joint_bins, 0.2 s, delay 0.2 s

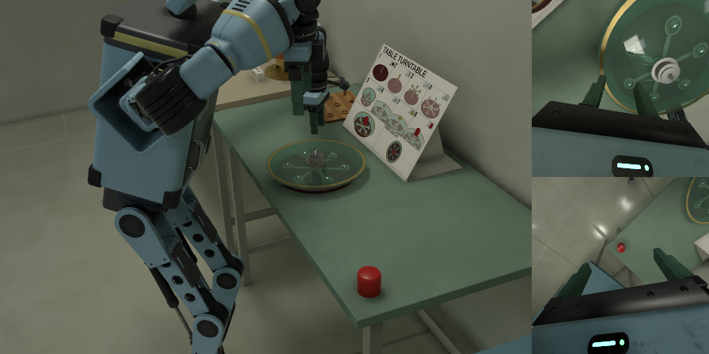R joints 145 57 -94 103 -63 112 -129, 396 -318 463, 0 0 -100, 0 100 0, 110. L joints 108 63 -112 129 -104 73 56, 350 273 109, 1 -1 -100, -21 -98 1, 50. Torso joints 477. Base. Camera 575 -1496 976, -19 84 -50, 98 18 -7

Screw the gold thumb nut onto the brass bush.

128 128 128 128 128 128 128 255 127 147 131 122 130 128 131 115 128 128 128 128
